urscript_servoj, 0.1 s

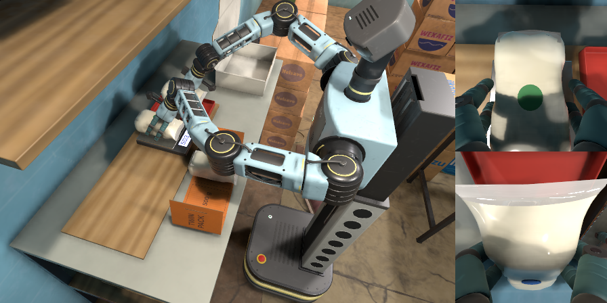R joints 111 34 -124 87 -95 52 147, 632 -188 912, 47 -1 -88, 0 100 -1, 53, tips 18 -34 131, 19 35 131, -19 36 131, -19 -35 131. L joints 81 1 -84 54 -123 72 -35, 661 -8 891, 47 0 -88, 0 -100 0, 100, tips 19 58 131, 19 -58 131, -19 -58 131, -19 58 131. Torso joints 645. Base. Camera 242 656 1636, 14 -63 -76, -96 -28 6
servoj([1.9395, 0.5920, -2.1665, 1.5234, -1.6657, 0.9131, 2.5680]) # right
rq_move(134) # right
set_thumb([0.018, -0.034, 0.131]) # right
set_index([0.019, 0.035, 0.131]) # right
set_middle([-0.019, 0.036, 0.131]) # right
set_ring([-0.019, -0.035, 0.131]) # right
servoj([1.4223, 0.0242, -1.4655, 0.9342, -2.1542, 1.2633, -0.6035]) # left
rq_move(26) # left
set_thumb([0.019, 0.058, 0.131]) # left
set_index([0.019, -0.058, 0.131]) # left
set_middle([-0.019, -0.058, 0.131]) # left
set_ring([-0.019, 0.058, 0.131]) # left
set_torso([0.645])
set_base([0.000, 0.000, 0.0000])

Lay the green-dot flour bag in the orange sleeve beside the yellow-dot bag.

servoj([1.9430, 0.5893, -2.1645, 1.5263, -1.6660, 0.9167, 2.5728]) # right
rq_move(168) # right
set_thumb([0.018, -0.025, 0.130]) # right
set_index([0.019, 0.019, 0.128]) # right
set_middle([-0.019, 0.021, 0.129]) # right
set_ring([-0.019, -0.021, 0.129]) # right
servoj([1.4223, 0.0261, -1.4656, 0.9378, -2.1546, 1.2641, -0.6018]) # left
set_index([0.019, -0.058, 0.130]) # left
set_base([0.000, 0.000, -0.0001])
